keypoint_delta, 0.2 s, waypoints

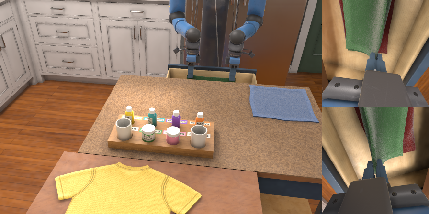R 157 781 1444, -3 99 -13, -16 -13 -98, 10. L 379 780 1409, -2 99 -13, 16 13 98, 4. Base. Camera 1541, 0 57 82, 100 1 0

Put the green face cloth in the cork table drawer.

R503522518499500495500501504 L504522518499500497500501506 B500500500
